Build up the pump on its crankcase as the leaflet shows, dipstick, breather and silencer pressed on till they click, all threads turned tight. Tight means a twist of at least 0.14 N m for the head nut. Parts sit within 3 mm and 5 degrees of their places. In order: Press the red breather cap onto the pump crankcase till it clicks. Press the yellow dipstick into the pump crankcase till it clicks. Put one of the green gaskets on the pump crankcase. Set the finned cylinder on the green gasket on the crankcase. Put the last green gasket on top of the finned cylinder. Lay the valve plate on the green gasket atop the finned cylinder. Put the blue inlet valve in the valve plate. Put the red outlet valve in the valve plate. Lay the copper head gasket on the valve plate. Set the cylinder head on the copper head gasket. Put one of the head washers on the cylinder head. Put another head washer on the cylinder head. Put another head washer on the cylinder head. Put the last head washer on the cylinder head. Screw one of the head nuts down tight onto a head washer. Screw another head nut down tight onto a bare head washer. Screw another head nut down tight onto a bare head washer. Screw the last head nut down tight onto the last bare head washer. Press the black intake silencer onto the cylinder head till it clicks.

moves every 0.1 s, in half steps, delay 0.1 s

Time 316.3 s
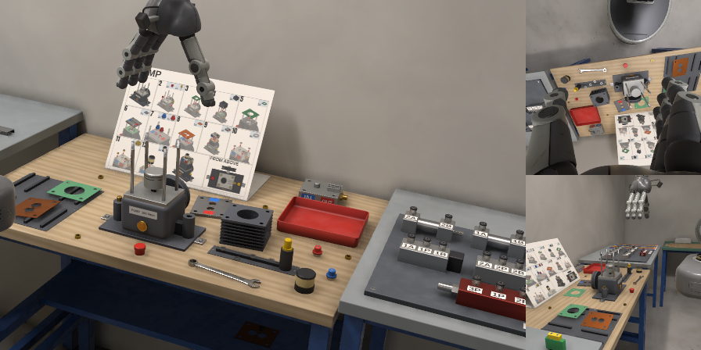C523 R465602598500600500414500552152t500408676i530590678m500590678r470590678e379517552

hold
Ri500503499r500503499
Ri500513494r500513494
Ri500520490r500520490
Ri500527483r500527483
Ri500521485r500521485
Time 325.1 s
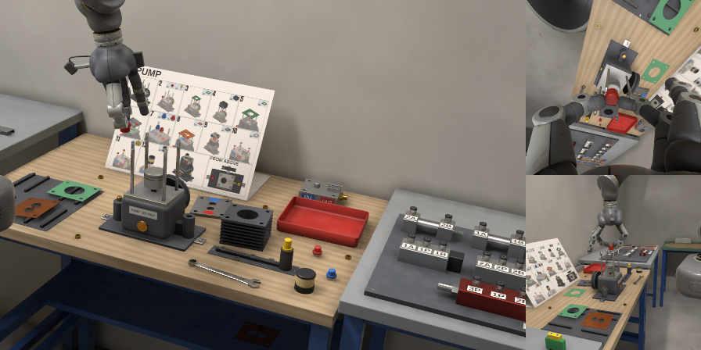C523 R437641641520598498510500600017t500476659i530595676m500517660r470595676e384520569

R485600536502542500500
R490608521502528500500
R495608511502516500500e540534567
R499600506502508500500
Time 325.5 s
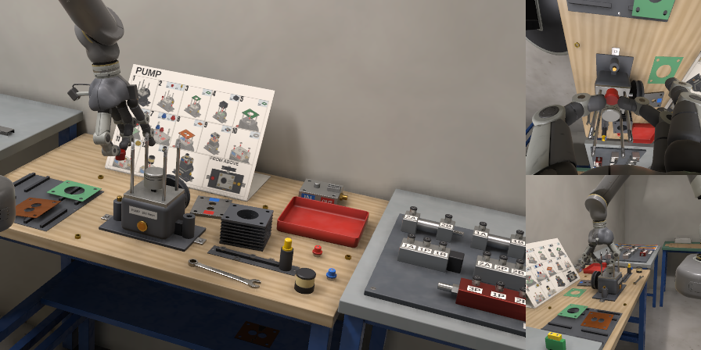C523 R434663646519598493533501594017t500476659i530595676m500517660r470595676e393527586

R500586500
R498564498
R500542498
R500524500
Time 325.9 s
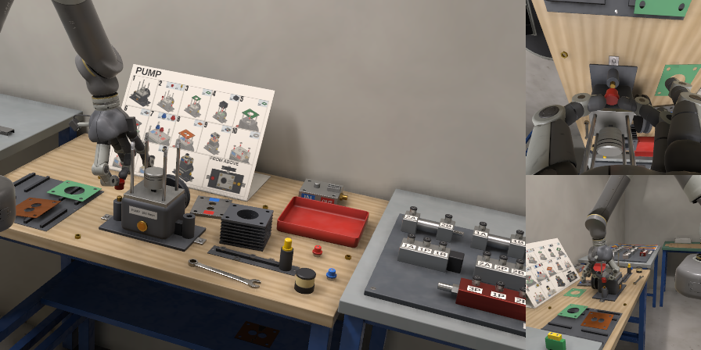C523 R434678647519598493534500594017t500476659i530595676m500517660r470595676e397533595

hold
hold
hold
hold
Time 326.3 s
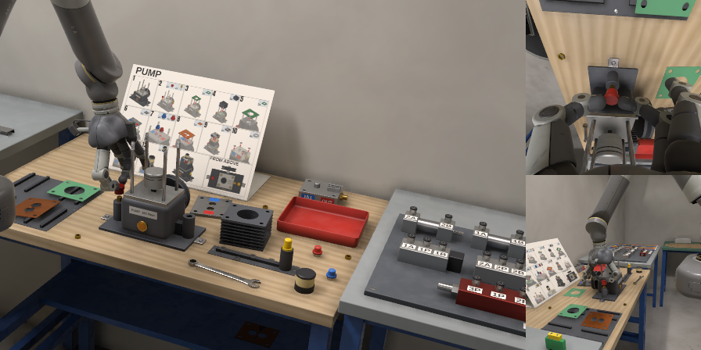C523 R434679647519598493534500594017t500476659i530595676m500517660r470595676e397533596

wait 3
R502506498
R502510498
R502514500
R502516500
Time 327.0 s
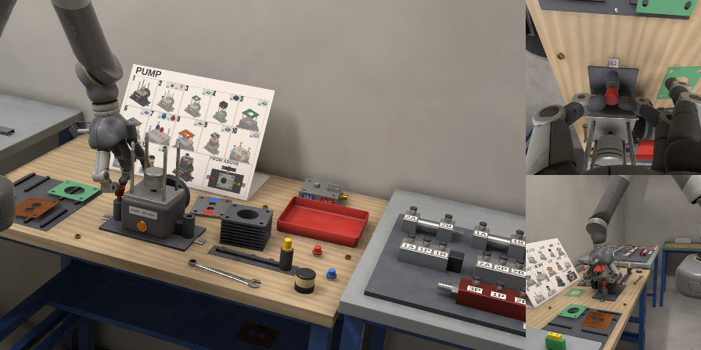C523 R434681646519598493534500594017t500476659i530595676m500517660r470595676e398534597

R502514500500502500500
R500510500
R500506500
hold
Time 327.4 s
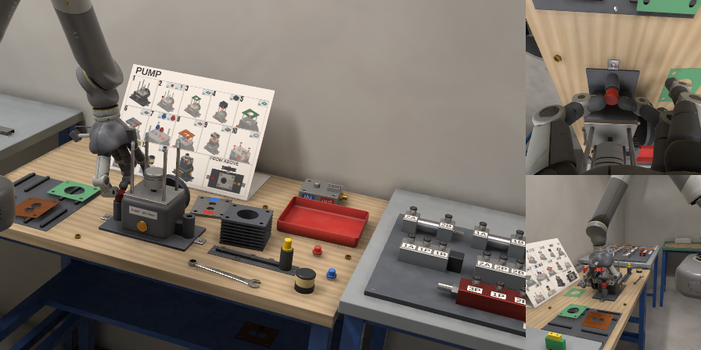C523 R435684647519598493535500594017t500476659i530595676m500517660r470595676e399535599

hold
Rt500513493i500501500m500481490r500501499
Rt500520488i500503499m500471481r500503498
Rt500524485i500502499m500465475r500502499
Rt500525484i500499500m500465474r500501500
Rt500526483m500464474r500499501
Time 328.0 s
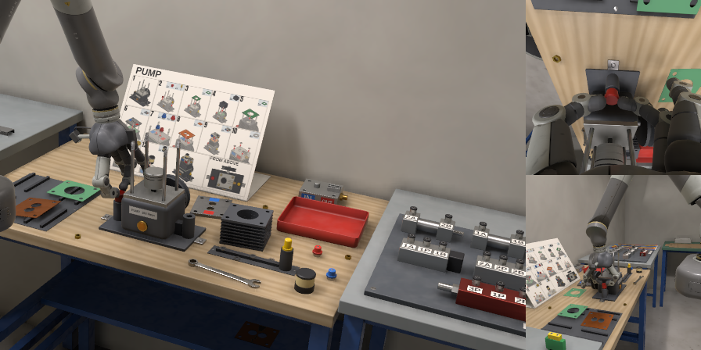C523 R435684647519598493535500594017t500476659i530597675m500516660r470597675e399535599

R502500498t500523485i500497502m500468479r500496502
Rt500520487i500492503m500473483r500492503
Rt500517490i500492503m500477487
R502504498t500519488i500497501m500475484r500497501
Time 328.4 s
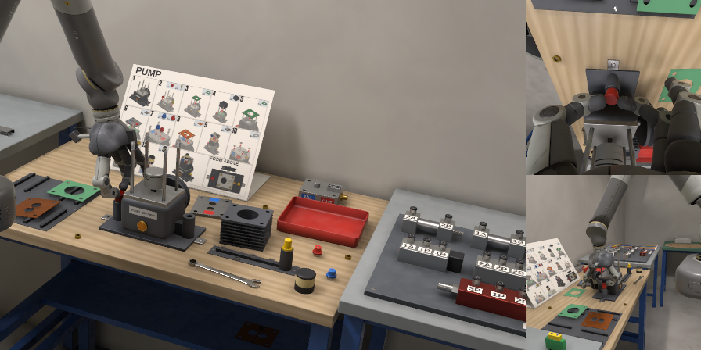C523 R435684647519598493535500594017t500476660i530591678m500517660r470592677e399535599

R502508498t500521487i500503499m500471482r500501500
R502512498t500523485i500504499m500468478r500503499
R502520498t500525483i500504499m500465475
R502528498t500526483m500464474r500502499
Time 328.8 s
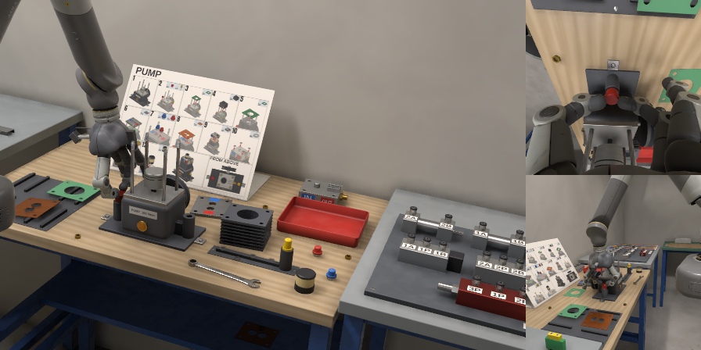C523 R434684647519598493535500594017t500477659i530592677m500517661r470592677e399536599

R502534500t500525484i500501499m500463473
R502540500
R502542498
R502542498
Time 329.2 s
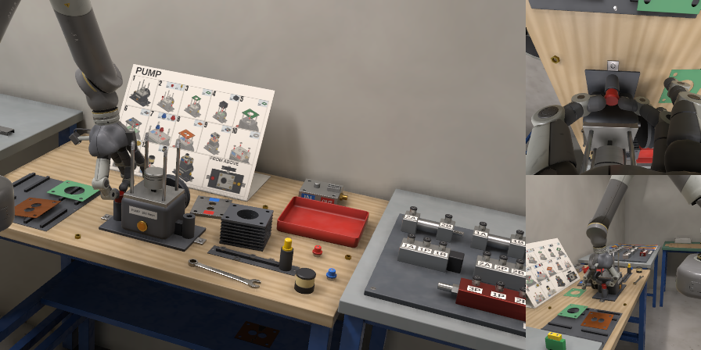C523 R435685647519598493535500594018t500476657i530593677m500517658r470594677e399536600

R502542498i500501500m500464476r500501500
hold
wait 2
R500530498t500523490m500467482r500499500
R500518498t500521491m500470485
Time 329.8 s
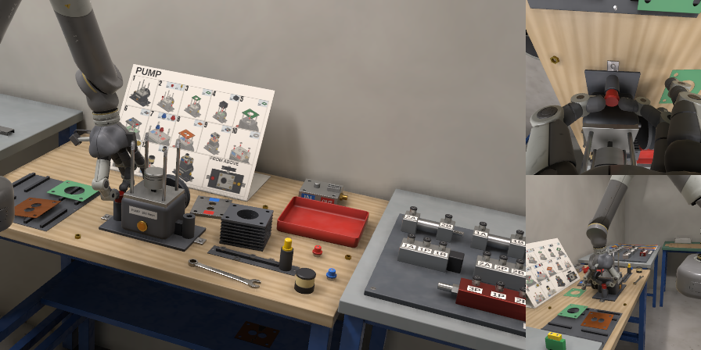C523 R435685647519598493535500594019t500476656i530595676m500518657r470595676e399537600

R500510498t500519492m500473487
R500502498t500518493m500474488
R502502498t500517493m500476488
Rt500516492
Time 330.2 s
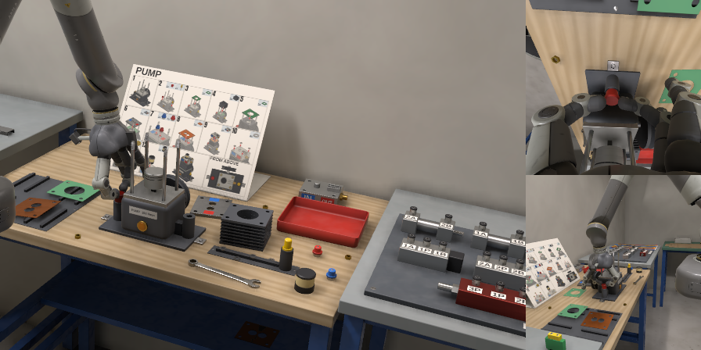C523 R434685647519598493535500594017t500476659i530595676m500517660r470594676e399536599

R502504498m500477487
Rt500515492
Rt500511494m500483491
Rt500504498m500494497
Rt500499500m500501500
Rt500498500m500502500
Rt500496500m500504500
Rt500495500m500505500
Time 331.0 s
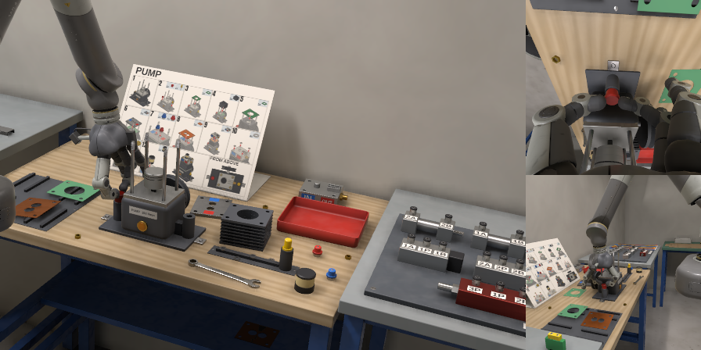C523 R435685646519598493535500594019t500476658i530595676m500518660r470594676e399536599

Ri500515492m500506500r500511495
Rt500499499i500519489r500518490
Ri500522486m500502500r500523485
Rt500501500i500515489r500517488
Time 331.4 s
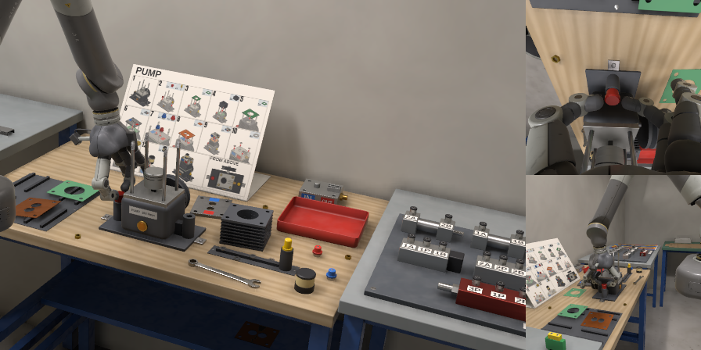C523 R435685646519598493535500594029t500472658i530610668m500524660r470607670e399536599

Ri500511492r500512492
Ri500506495r500507495
Rr500504497
hold
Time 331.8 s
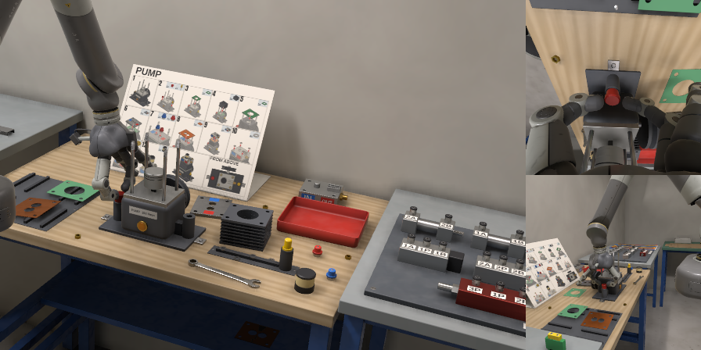C523 R435685646519598493535500594028t500473658i530623658m500525660r470624658e399536599

Ri500501499
R500498500m500499500
R500486500t500501500
R500466500
R500438500
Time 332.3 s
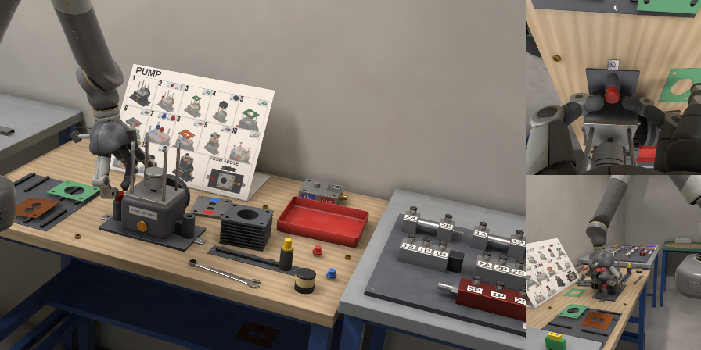C523 R435681647519598493535500594027t500473658i530624657m500524660r470624657e398534597

R502412500
R504392498500504500500
R508382495500508502500
R519384492498516502500
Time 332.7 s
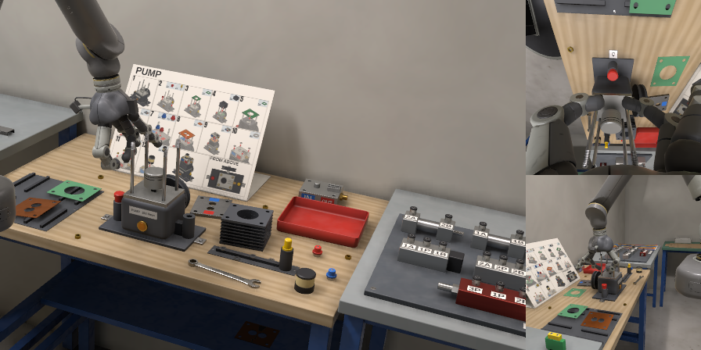C523 R436659646519598493537499593027t500474658i530624657m500524660r470624657e392526583

R531392489498528500500
R548416481498546500500
R566442472498562500500
R585470466498576500500
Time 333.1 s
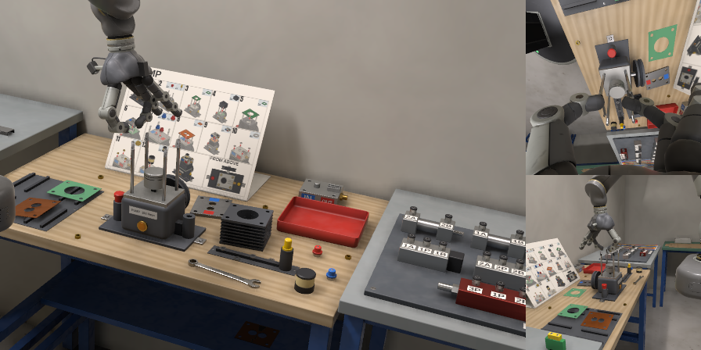C523 R445640642515598488565500576027t500474658i530624657m500524660r470624657e390523577

R595490461500586500500
R599500459500588500500
R596506457500588500500
R596516457500588500500
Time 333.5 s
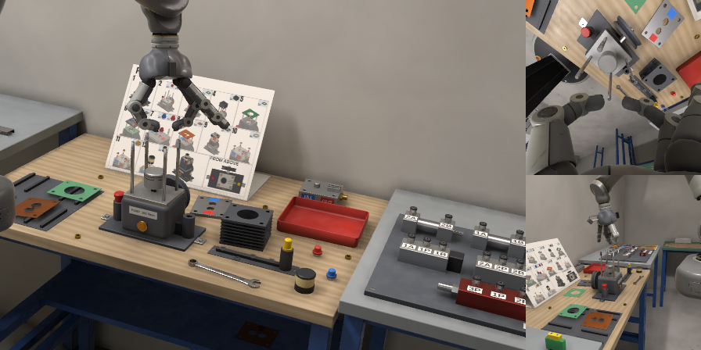C523 R466639633504598481598500519027t500474658i530624657m500524660r470624657e400528583

R596524457500588500500
R596536457500586500500
R596548457500586498500
R596554457500586498500e580558517
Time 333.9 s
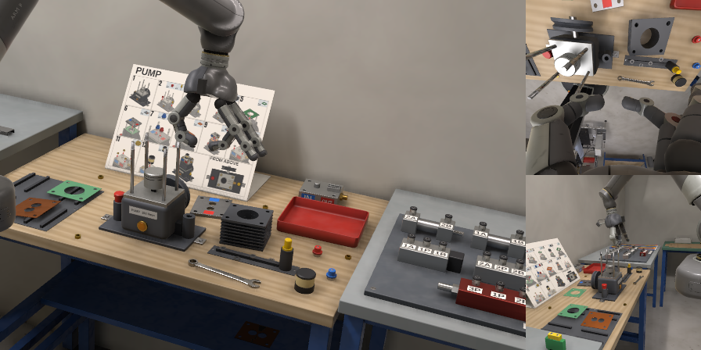C523 R487647624490598482589500454027t500474658i530624657m500524660r470624657e416538591

R596558455500588498500e583562508
R596558455500588498500
R594558455502588498500
R594558457502586498500
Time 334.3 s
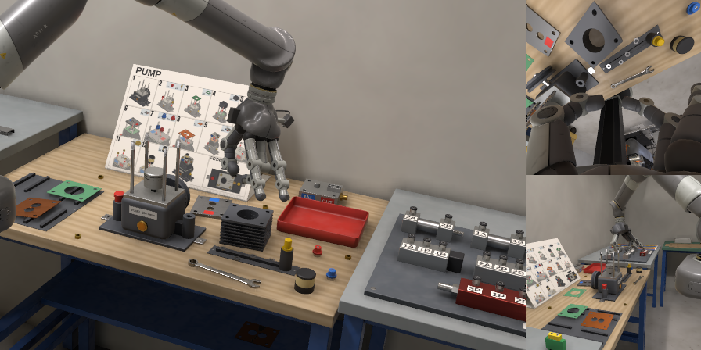C523 R508659615481598491539500408027t500474658i530624657m500524660r470624657e434554592

R592556455502584498500
R587554460502580498500
R575548465502572498500
R556534475500552498500
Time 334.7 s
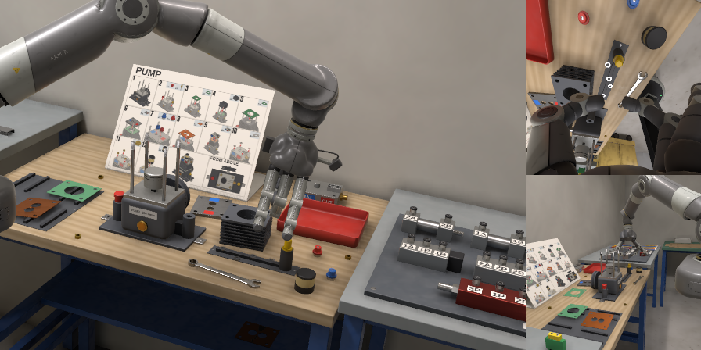C523 R527671606479598504479499402027t500474658i530624657m500524660r470624657e449571589

R535520485500530498500
R516508495502514496500
hold
hold
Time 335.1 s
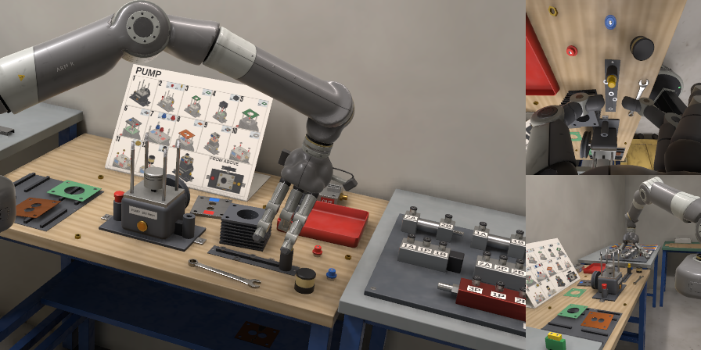C523 R532674604481598507465500406027t500474658i530624657m500524660r470624657e452575587

hold
hold
hold
hold
R500508500
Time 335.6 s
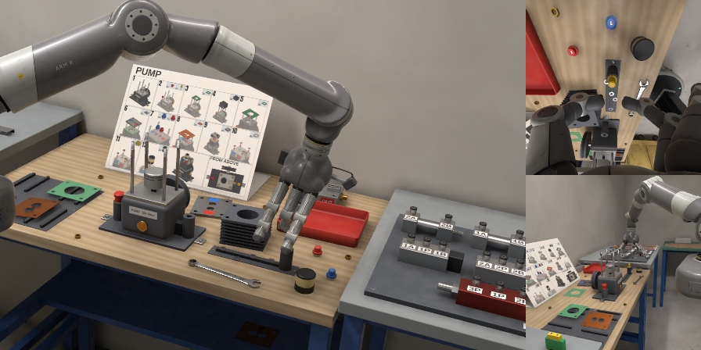C523 R532674604482598507465500406027t500474658i530624657m500524660r470624657e452574587

R500520500
R502536502
R502546502
R500546502
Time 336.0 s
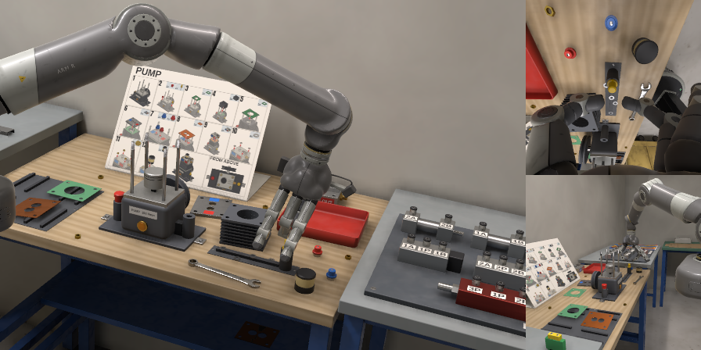C523 R532681605481598507466500406027t500474658i530624657m500524660r470624657e453578588

R500540500498500500500
R500526500
R500514500500500500500
hold
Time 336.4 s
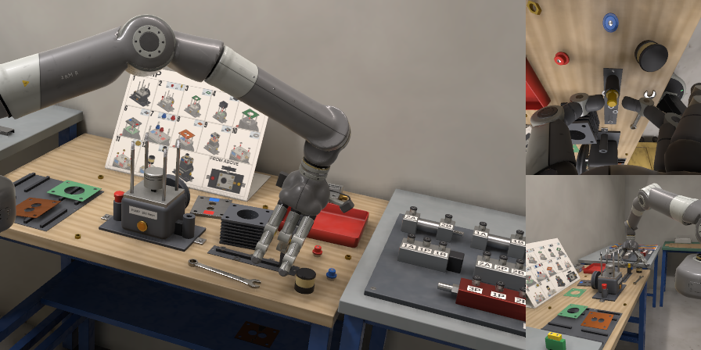C523 R532687605481598506466499406027t500474658i530624657m500524660r470624657e454582589

R500500500
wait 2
Rt500504500m500496500
Rm500495500
Rt500504500m500495500
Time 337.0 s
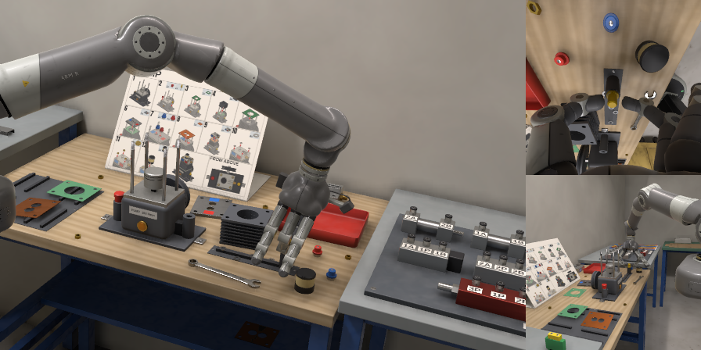C523 R532687605481598506466500406023t500475658i530624657m500522660r470624657e454582589

Rt500504500m500495500
Rm500495500
Rt500504500m500495500
Rt500499500m500499500
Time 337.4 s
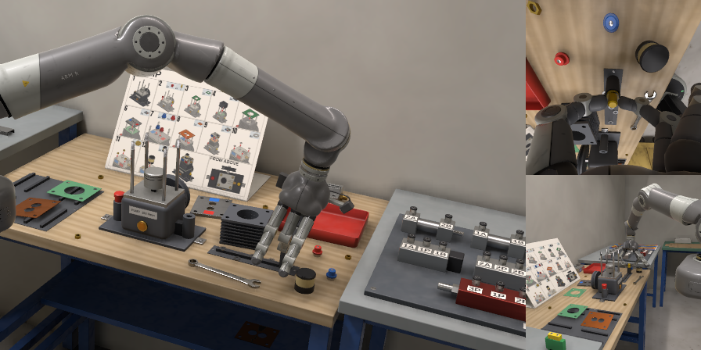C523 R532687605481598506466500406014t500479658i530624657m500516660r470624657e454582589

Rt500502498i500498502m500495497r500499501
Rt500505496i500493506m500490494r500495504
Rt500508495i500493506m500487492r500491507
Ri500492506m500488494r500492506
Rt500508496i500492506m500487494r500492506
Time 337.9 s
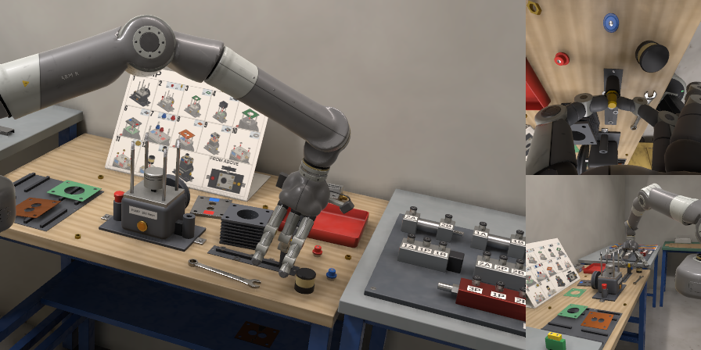C523 R532687605481598506466500406010t500480657i530618662m500514659r470617663e454582589

Rt500508497i500492506r500492505
Ri500492505r500492505
Ri500492505r500492505
Ri500492505r500492505
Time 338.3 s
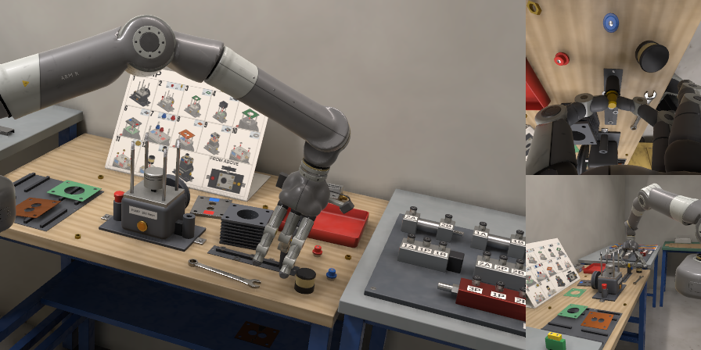C523 R532687605481598506466500406010t500481657i530608669m500514659r470608669e454582589

R500496500i500492505r500492505
R500488500i500493503r500492504
R500470500
R500448500i500497501
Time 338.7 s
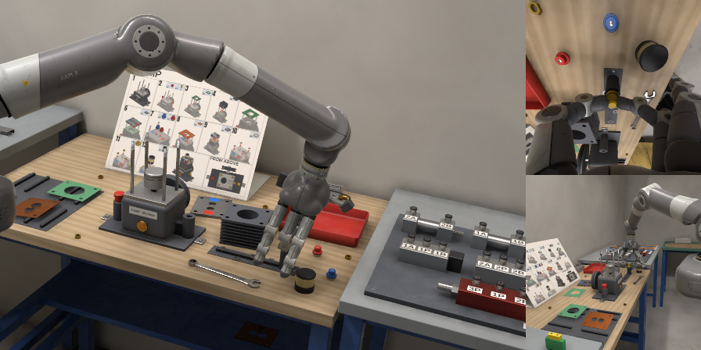C523 R532686605481598506466500406010t500481657i530598675m500514659r470598675e454580588

R496424502i500497501r500497501
R488410505
R467420515
R444442525
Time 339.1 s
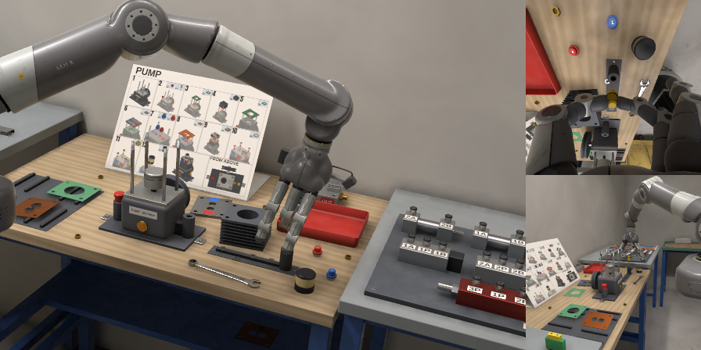C523 R530669605482598507465500406010t500481657i530595676m500514659r470595676e448569589

R419466540
R402484547498500502500
R392494550
R390498552496498502500
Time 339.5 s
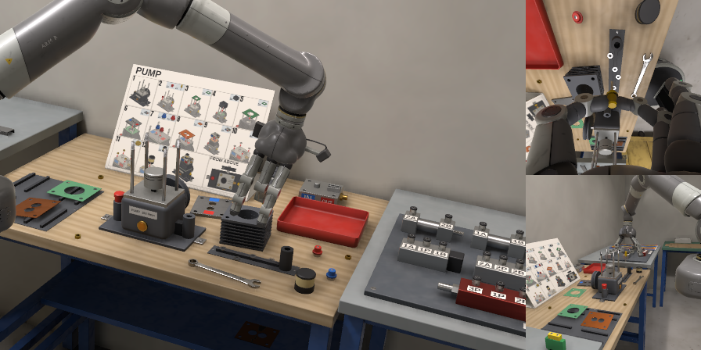C523 R512662614482598506465500406010t500481657i530595676m500514659r470594676e433554594

R390498552
R392500552e433454510
R404506545
R417516538498500502500
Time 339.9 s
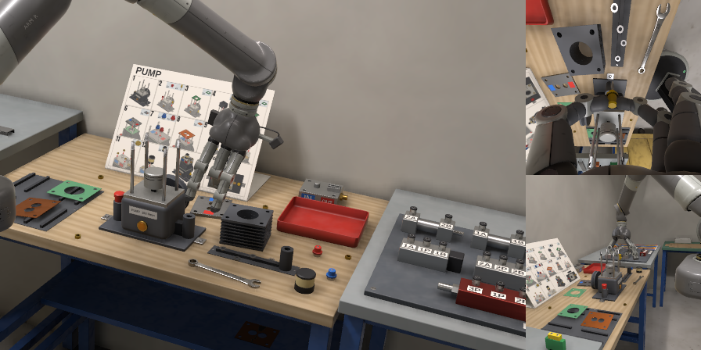C523 R488662625481598505466498406010t500481657i530595676m500514659r470594676e418544597

R442532527
R465540517
R485538507
R496526502500500500500
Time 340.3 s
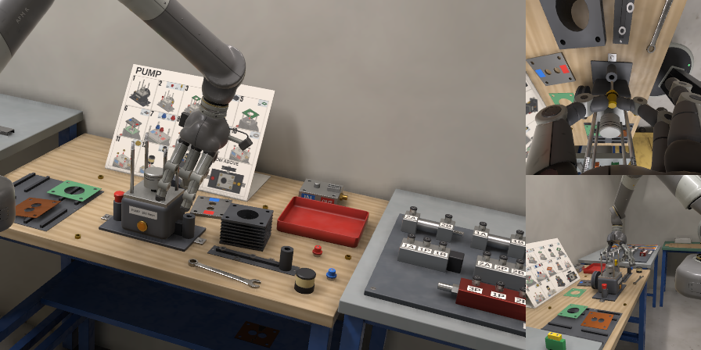C523 R476669630480598504466497406010t500481657i530595676m500514659r470594676e415544600

R500514500
hold
hold
hold
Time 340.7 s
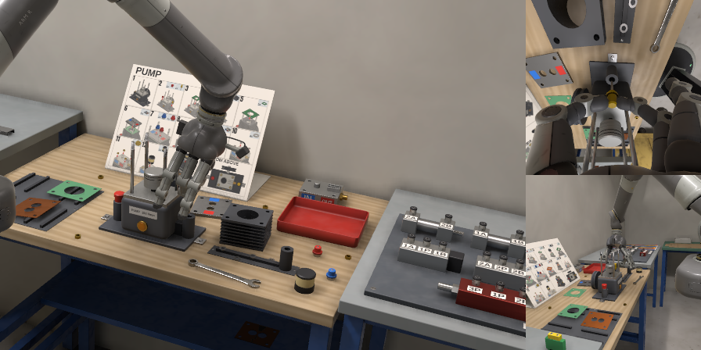C523 R476672630481598504466497406010t500481657i530595676m500514659r470594676e415545601

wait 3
R502504500
R502510500500502500500
R502518500
R502524498
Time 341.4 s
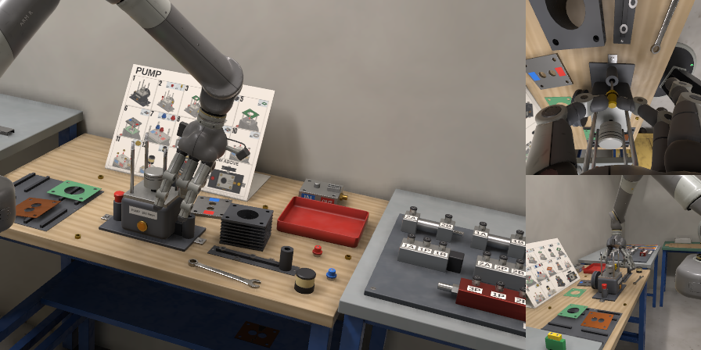C523 R477674630480598504465497406010t500481657i530595676m500514659r470594676e416546602

R500534498
R500542500
R500538502
R500526500
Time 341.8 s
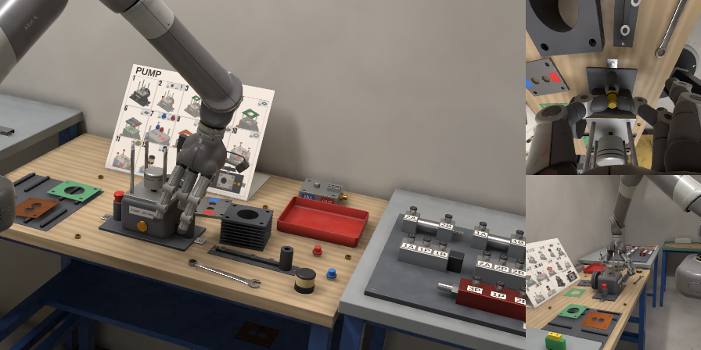C523 R477682630480598504465497406010t500481657i530595676m500514659r470594676e419550604

R498512500
hold
R500500500500500498500
hold
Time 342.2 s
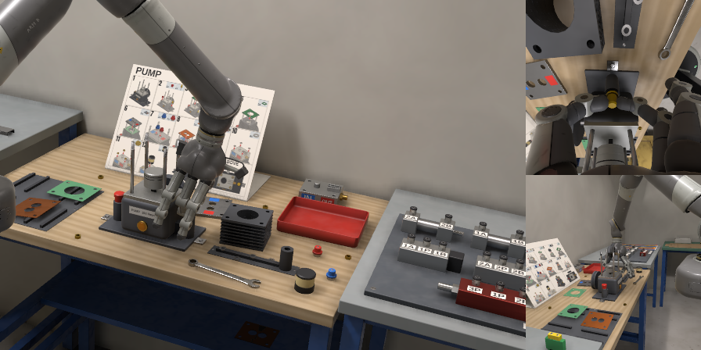C523 R477684630481598504465497406010t500481657i530595676m500514659r470594676e419551605

hold
Rt500506498m500490495
Rt500502499m500496498
Rt500499500m500501500
